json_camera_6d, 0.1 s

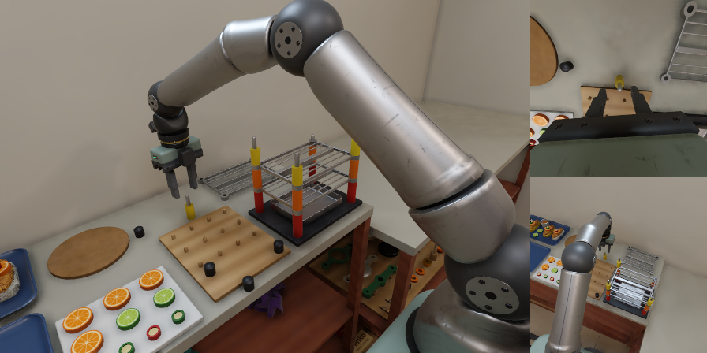R -200 30 777, 5 88 47, 64 -39 66, 44. Base. Camera 471, -5 -88 -47
{"arm": {"position": [-0.200, 0.030, 0.777], "rotation": [-0.769, -0.269, 0.580, 0.638, -0.393, 0.663], "gripper": 0.044}, "base": [0.000, 0.000, 0.000]}

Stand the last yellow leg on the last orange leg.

{"arm": {"position": [-0.199, 0.035, 0.781], "rotation": [-0.769, -0.269, 0.580, 0.637, -0.393, 0.663], "gripper": 0.044}, "base": [0.000, 0.000, 0.000]}
